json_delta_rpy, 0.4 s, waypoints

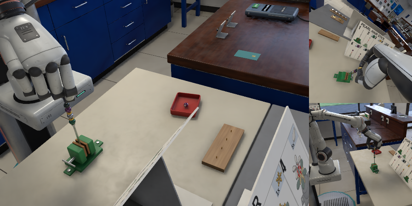R 500 -161 206, 0 1 -100, 97 -25 0, 0, tips 25 50 154, 26 79 156, 9 64 89, -14 60 80, -31 59 73. Camera 992 -451 579, -49 62 -61, 82 57 -8

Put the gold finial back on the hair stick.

{"arm": {"position": {"x": -0.4, "y": -0.8, "z": -3.5}, "rotation": {"roll": -0.3, "pitch": 0.4, "yaw": -0.1}, "thumb": {"thumb_x": 0.8, "thumb_y": 5.5, "thumb_z": -2.2}, "index": {"index_x": 0.9, "index_y": -5.0, "index_z": -2.2}, "middle": {"middle_x": 0.0, "middle_y": 0.0, "middle_z": -0.1}, "ring": {"ring_x": -0.3, "ring_y": 0.5, "ring_z": -0.6}, "little": {"little_x": 0.6, "little_y": -0.1, "little_z": 0.1}}}
